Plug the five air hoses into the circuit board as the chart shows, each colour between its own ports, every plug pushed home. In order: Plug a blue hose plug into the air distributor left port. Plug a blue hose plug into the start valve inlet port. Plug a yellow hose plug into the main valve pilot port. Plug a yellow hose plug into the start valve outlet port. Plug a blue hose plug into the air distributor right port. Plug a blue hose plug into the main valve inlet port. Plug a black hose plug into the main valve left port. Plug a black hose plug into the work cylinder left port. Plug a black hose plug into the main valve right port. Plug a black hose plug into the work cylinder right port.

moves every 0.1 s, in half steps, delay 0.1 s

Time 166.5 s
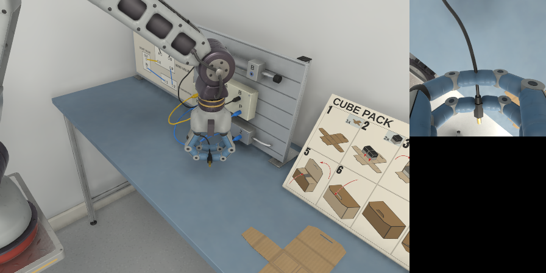C535 R505616402502600505600498499000t518495629i518504629m482511629r482490627e426505377

R498444520501460469500
R501458523501460465500
R500468525499462462500
R502474528497462461500
R502478528495460463500
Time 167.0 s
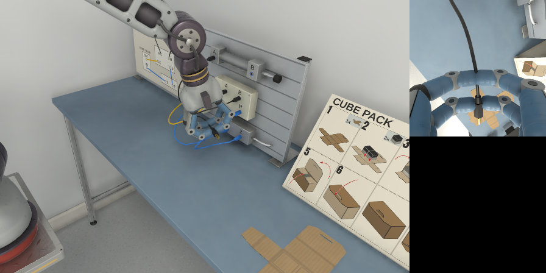C535 R506603409530595511588468535000t518495629i518504629m482511629r482490627e409500374

R503484530492460464500
R504488533489458467500
R506490533486456472500
R508492534481454479500
R508492534478454485500
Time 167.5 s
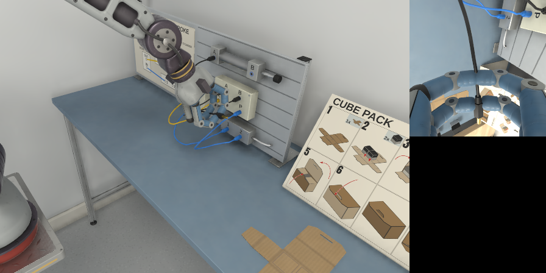C535 R508599418550584519555452569000t518495629i518504629m482511629r482490627e401498373

R508492536477454487500
R508492534476454488500
R511492533476454490500
R511492533476452490500
R511492533474454496500
